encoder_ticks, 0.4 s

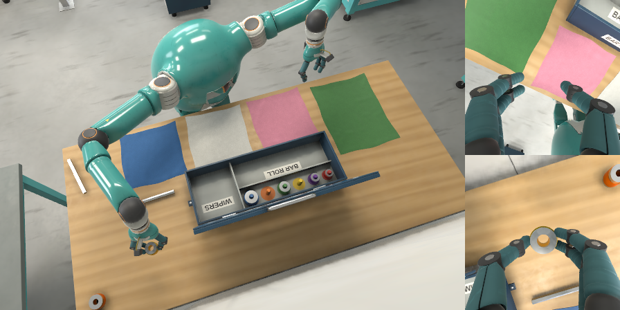R joints 132 110 -95 84 -89 83 -52, 514 -611 139, 26 -21 -94, -61 -80 1, 35, tips 0 -26 145, 12 26 146, -12 26 146. L joints 123 94 -51 124 -65 107 -25, 400 267 214, 19 1 -98, 0 -100 -1, 58, tips 0 38 145, 12 -37 147, -12 -37 147. Torso joints 343. Base. Camera 783 -454 1180, -31 24 -92, 65 76 -2
3548,3299,971,2999,1033,2991,1462,35,0,-26,145,12,26,146,-12,26,146,3451,3123,1471,3464,1309,3260,1760,58,0,38,145,12,-37,147,-12,-37,147,343,0,0,2048

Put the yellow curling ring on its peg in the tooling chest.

3633,3436,981,3228,1022,3079,1531,20,0,-12,140,12,14,144,-12,15,144,3451,3123,1471,3464,1308,3260,1760,57,0,38,145,12,-37,146,-12,-36,147,343,0,0,2048
